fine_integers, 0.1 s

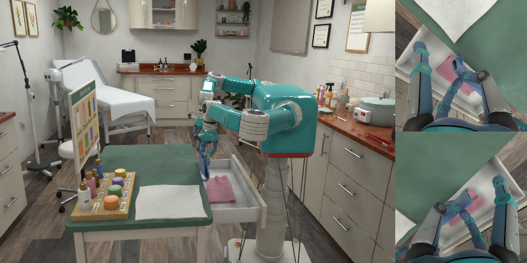R 409 81 938, 9 1 -100, -98 -16 -9, 0, tips 0 -8 121, 76 0 122, 0 5 119, -75 0 122. L 381 290 938, 10 1 -100, 98 15 10, 1, tips 0 9 121, 81 0 120, 0 -5 118, -75 0 122. Base. Camera 363 1537 1426, 4 -96 -29, -100 -5 2
40925,8131,93828,-23346,19910,-946,0,0,-772,12113,7550,0,12199,0,543,11869,-7545,0,12156,38067,28988,93755,19963,23314,1077,103,0,929,12126,8115,0,11992,0,-514,11811,-7546,0,12168,0,0,0

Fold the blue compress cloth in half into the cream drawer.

40522,8322,90969,-23318,19862,-1006,0,0,1086,10808,7475,0,12182,0,-1743,10038,-7546,0,12190,37846,29174,90917,19937,23278,1231,0,0,-991,10722,8535,0,11684,0,1728,10094,-7619,0,12177,-3,0,2
